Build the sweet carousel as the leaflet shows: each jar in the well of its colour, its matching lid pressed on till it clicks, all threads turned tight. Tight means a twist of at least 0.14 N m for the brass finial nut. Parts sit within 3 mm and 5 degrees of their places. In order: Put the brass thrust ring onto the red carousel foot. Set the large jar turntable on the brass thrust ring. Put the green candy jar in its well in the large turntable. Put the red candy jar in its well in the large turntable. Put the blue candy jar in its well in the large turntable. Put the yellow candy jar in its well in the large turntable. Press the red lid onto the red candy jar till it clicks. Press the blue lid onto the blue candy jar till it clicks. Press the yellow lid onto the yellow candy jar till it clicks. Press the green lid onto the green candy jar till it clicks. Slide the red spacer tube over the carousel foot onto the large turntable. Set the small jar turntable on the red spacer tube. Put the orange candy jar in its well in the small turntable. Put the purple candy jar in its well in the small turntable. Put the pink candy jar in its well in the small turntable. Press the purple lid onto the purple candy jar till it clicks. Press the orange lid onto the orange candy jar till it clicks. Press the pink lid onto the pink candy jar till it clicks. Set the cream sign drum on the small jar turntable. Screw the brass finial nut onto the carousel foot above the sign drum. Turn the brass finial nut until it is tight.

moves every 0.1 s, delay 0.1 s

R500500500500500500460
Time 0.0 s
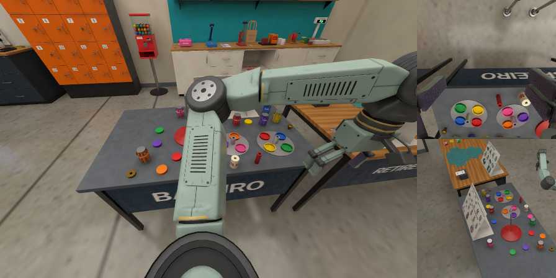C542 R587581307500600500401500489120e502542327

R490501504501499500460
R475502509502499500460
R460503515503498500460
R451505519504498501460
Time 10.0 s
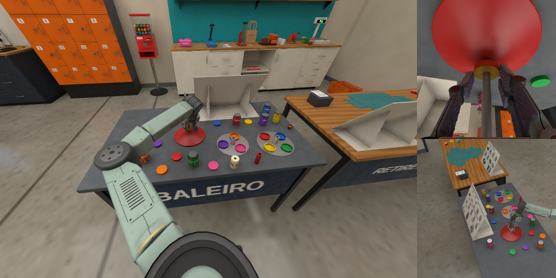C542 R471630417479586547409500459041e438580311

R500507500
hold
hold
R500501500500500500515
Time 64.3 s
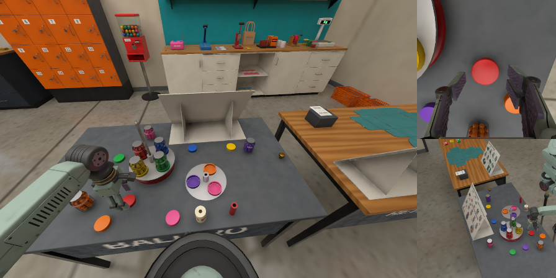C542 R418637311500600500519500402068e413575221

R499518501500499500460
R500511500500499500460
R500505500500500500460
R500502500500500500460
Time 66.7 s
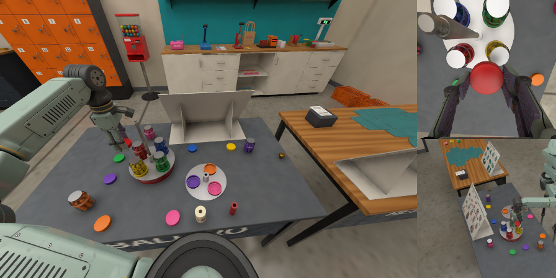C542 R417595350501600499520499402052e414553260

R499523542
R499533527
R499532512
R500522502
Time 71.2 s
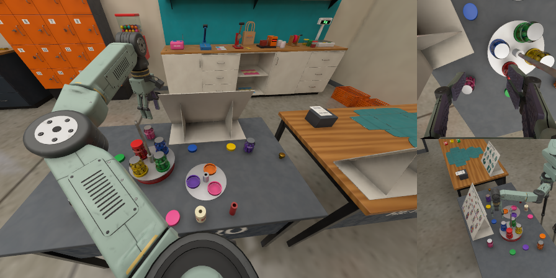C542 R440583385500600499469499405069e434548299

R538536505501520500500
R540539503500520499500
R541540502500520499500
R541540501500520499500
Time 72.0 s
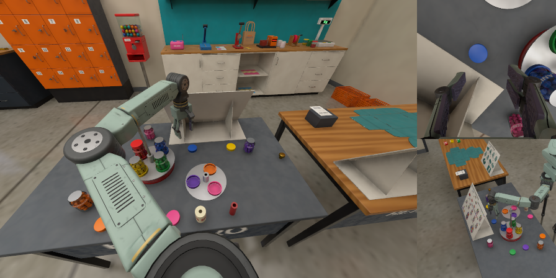C542 R472616387500600500424500435069e434563305

R514546500500507499500
R507538500
R501521501
R500507500
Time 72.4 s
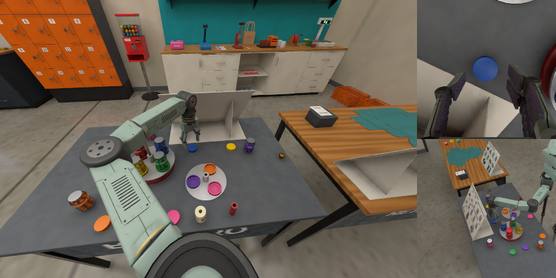C542 R477633387500600499418500442069e435573308

hold
hold
hold
hold
R500511501
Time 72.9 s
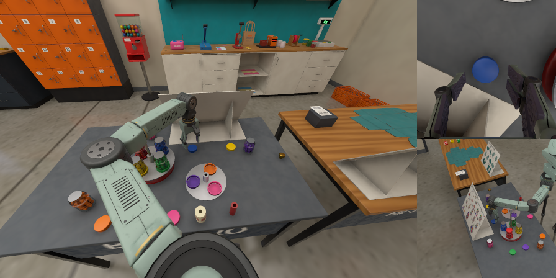C542 R477634388500600500418500442069e435573308

R501522502
R501526502
R501519501500501500460
R500511500501501500460
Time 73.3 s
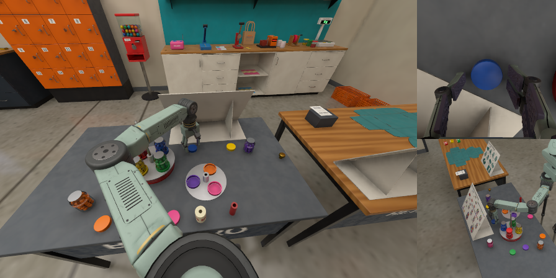C543 R478642388500600500418500442069e435577308

R499505500501500501460
R499501500500499500460
R500500500500500500460
R500500500500500500490
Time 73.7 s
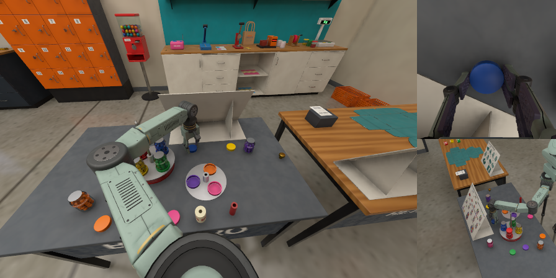C542 R477644388500600500418500442053e435578308

R500500500500500500490
R500500500500500500490
R500498500
R500486499
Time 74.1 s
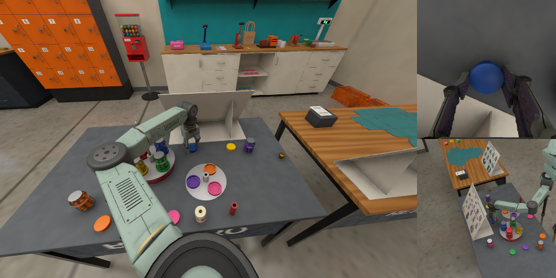C542 R477644388500600500418500443052e435578308

R498471499
R493458497500502500500
R486455494499504500500
R479455491499505500500
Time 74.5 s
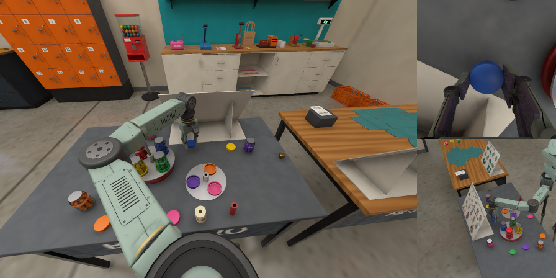C542 R476631387500600501417500444052e434573307

R474457489500506500500
R470460487500507500500
R467463486499508500500
R464466485499509500500
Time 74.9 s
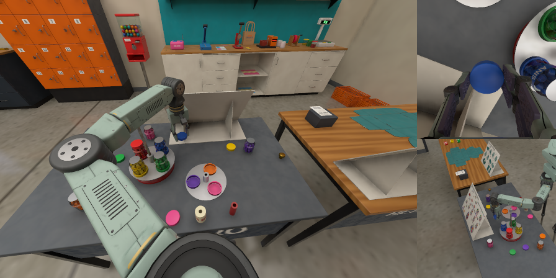C542 R465614382500600501412500452052e430564301

R462469484500509500500
R459479482500510500500
R459491482500510500500
R467506486499508500500
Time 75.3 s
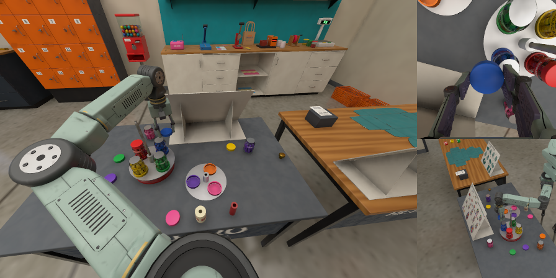C542 R449603376500600500407500464052e424559291

R477515491499505501500
R488514495500503501500
hold
R500500500500500500500
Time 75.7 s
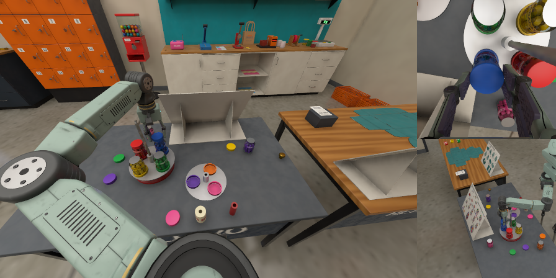C542 R440607372500600500404500471052e421562285

hold
hold
R500508500
R501514500
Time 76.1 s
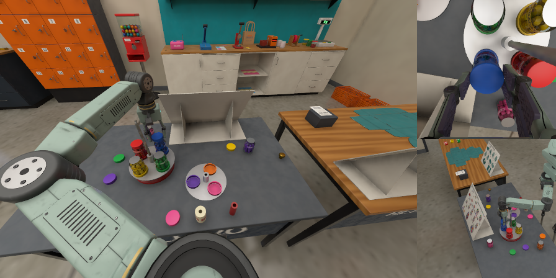C542 R440607372500600500404500471052e421562285

R501518500
R501516500
R500515500
R500515499
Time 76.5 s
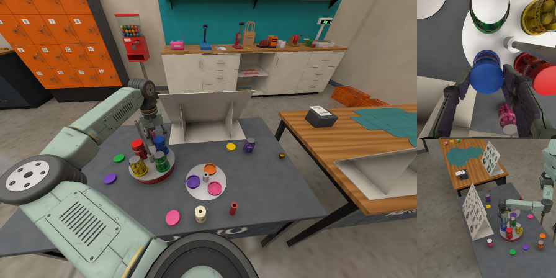C542 R441613372500600500404500471052e420565285

R499515499
R499515499
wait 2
R499508499
R499501499
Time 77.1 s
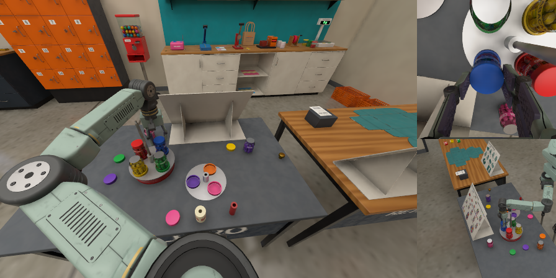C542 R441613373500600501404500471052e419565286

R499496499
R499491499
R499491499
hold
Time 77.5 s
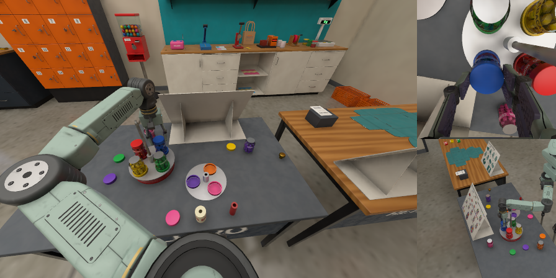C542 R441612372500600500404500471052e420564285

hold
hold
hold
R500503500
R500506500500500500514
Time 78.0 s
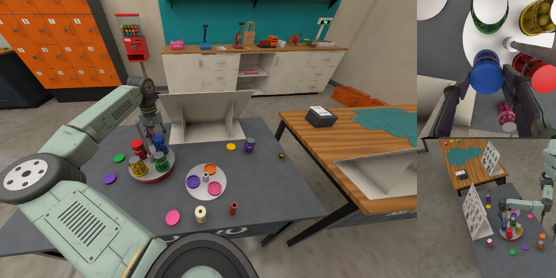C542 R441611372500600500404500471052e420564285

R500505500
hold
hold
R501498500
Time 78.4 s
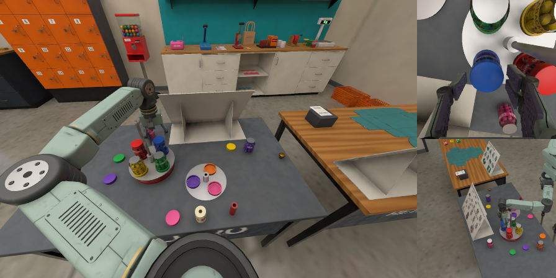C542 R441612372500600500404500471066e420564285

R501484500
R506470501
R523472504
R541486508500500500503
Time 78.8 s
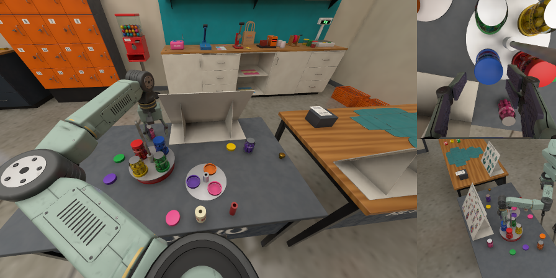C542 R442604372500600500404500471066e421561286

R551502511
R555512511
R556517511
R554517511e517511527
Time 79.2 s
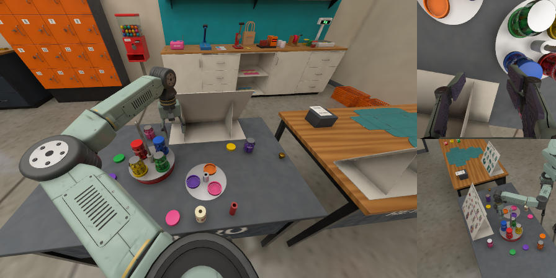C542 R463606377500600500404500471069e426559294

R553517510e519510527
R554518510
R555517510
R555517511
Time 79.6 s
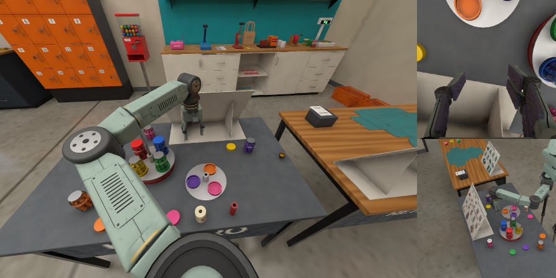C542 R486613381500600500404500471069e434563305

R553517511
R554517511
R555517510
R555517510
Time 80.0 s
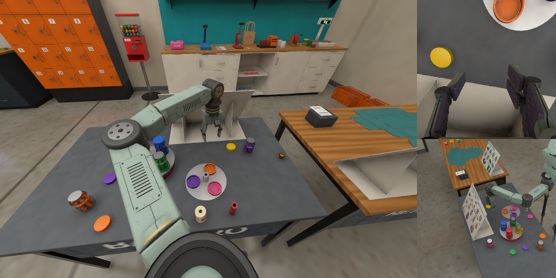C542 R508620385500600500404499471069e446565317

R553519510
R549522510
R538525508
R524526505
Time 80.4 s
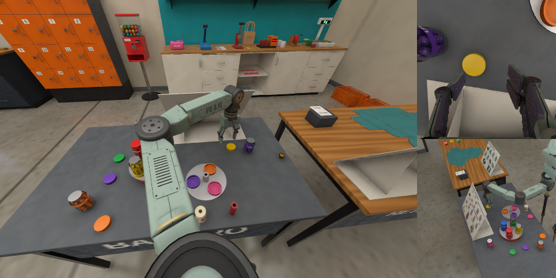C542 R529628390500600499404499471069e462569327

R511517502
hold
hold
hold
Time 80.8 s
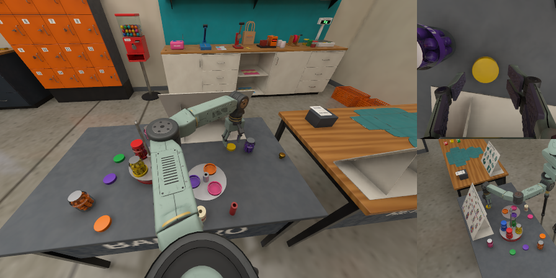C542 R533634390500600500404500471069e467572329

R500500500
hold
R500506500
R501517501
R501524502
